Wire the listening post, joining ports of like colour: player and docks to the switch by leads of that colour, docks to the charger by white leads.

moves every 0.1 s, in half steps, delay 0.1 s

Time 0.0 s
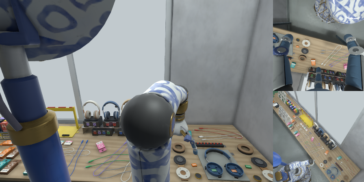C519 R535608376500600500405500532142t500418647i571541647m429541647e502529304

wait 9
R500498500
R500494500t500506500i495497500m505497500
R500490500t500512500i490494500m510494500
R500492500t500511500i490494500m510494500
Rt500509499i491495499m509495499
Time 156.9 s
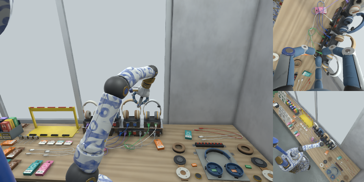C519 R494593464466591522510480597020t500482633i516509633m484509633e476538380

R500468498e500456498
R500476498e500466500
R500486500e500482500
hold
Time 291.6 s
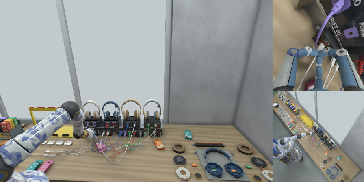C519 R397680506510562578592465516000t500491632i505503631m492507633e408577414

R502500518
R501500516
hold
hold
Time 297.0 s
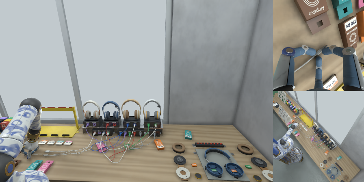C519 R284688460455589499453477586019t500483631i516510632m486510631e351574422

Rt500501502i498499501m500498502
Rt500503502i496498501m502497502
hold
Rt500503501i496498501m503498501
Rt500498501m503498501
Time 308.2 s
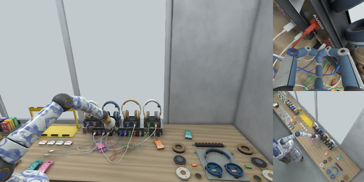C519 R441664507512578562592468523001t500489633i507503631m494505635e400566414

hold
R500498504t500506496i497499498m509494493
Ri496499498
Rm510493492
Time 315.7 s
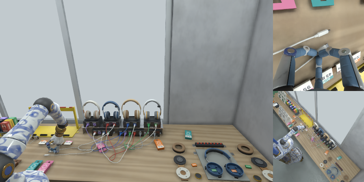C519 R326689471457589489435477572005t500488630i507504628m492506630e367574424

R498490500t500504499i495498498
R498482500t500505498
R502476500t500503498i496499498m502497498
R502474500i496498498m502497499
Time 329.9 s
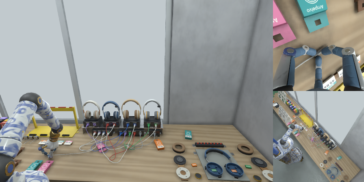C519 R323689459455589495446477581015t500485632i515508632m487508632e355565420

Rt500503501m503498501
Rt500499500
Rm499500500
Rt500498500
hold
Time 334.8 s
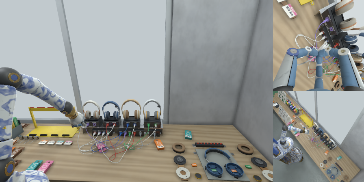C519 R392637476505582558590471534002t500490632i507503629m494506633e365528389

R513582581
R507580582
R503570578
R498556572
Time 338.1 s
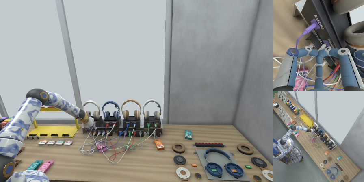C519 R396664510508580559591470529002t500490632i507504630m493506633e367559418

Rt500504498i499500500
Rt500505497i498500499m506494494
Ri497499499m507494494
hold
Rt500507496i496498497m509493492
R498500504t500512492i490495492m515489486
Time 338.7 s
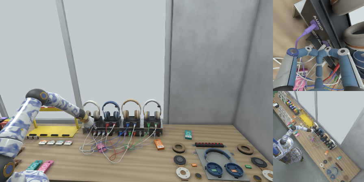C519 R396663510508580559591470529001t500490632i507503630m493506633e366560418

R499500506t500516488i485492486m521486479
R499500508t500516487i485492486m521485478
R499500512i485492486
R499500514
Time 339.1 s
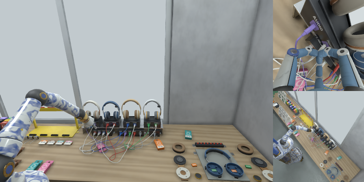C519 R396663511508580559591470529001t500491632i506503629m493507633e366560418

R499500516
R499500516
R499500516
hold
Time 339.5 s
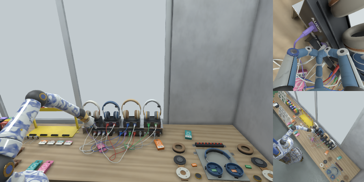C519 R396664512508580559591470529000t500491632i506503629m493506633e364562419

R499500514
R499500510
R500498504
R500498500
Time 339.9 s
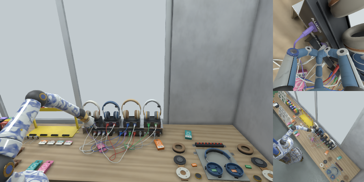C519 R396664512508580559591470529000t500491632i505502629m493506633e364562419

R500498496
R500498496t500517487
Rt500515489i487493488m520486480
R498500498t500512492i490495492m516488485
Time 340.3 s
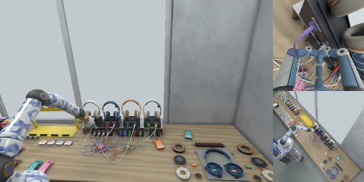C519 R396663512508580559591469529000t500491632i506503629m494507634e365561419

hold
R498498496
R499492488t500507494i494497495m510491489
R500486474t500497498i503502500m499497495
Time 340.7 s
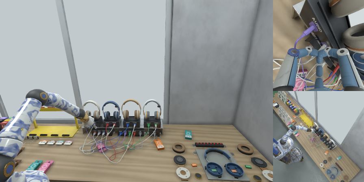C519 R396663511508580559591469529000t500492633i506503630m494507634e366560419

R498472454t500491500i509506502m491502498
R497460440500502500500t500489501i509506503m490504501
R492450426498514500500t500493501
R487442413498528502500m496502501
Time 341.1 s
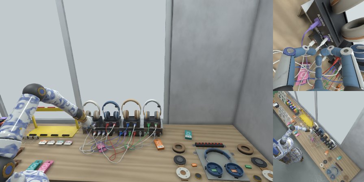C519 R395657502509580560591469527016t500483632i514508632m487508632e369551413

R478438404498542502500
R474438402496552500500
R466440407496554500500
R459444415496552502500
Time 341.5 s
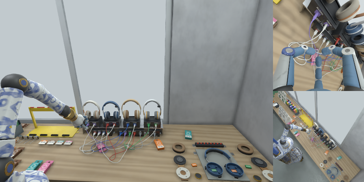C519 R390642480527581552596471495020t500482632i516509633m484509633e361532395

R450456432498542502500
R448468452498532500500
R452480474498522500500
R459490489498514500500
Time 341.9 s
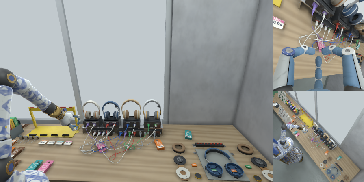C519 R381636470537582544593472475020t500482632i516509633m484509633e359527387

R478496496498508500500
R492500499
hold
hold
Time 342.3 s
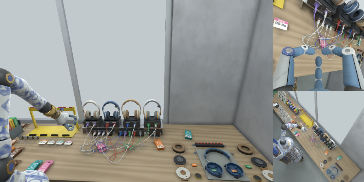C519 R377635469539582541591472471020t500482632i516509633m484509633e357526386

hold
hold
hold
hold
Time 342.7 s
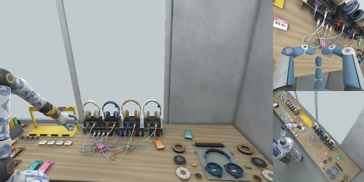C519 R377635469539582541591472471020t500482632i516509633m484509633e357526386

hold
hold
hold
hold
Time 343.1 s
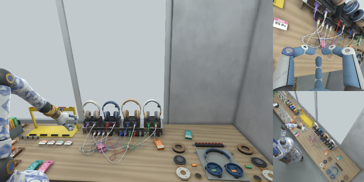C519 R377635469539582541591472471020t500482632i516509633m484509633e357526386

done
